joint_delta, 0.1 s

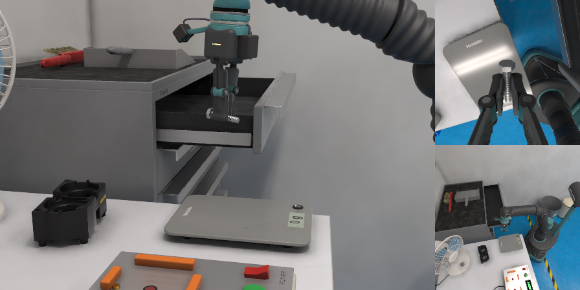R joints 33 14 58 -1 105 31, 476 -279 176, 4 -5 -100, -90 -43 -1, 9. Torso joints 152. Camera 954 411 327, -54 -80 -24, -83 56 1

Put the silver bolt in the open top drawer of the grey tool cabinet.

R558509463494514439492
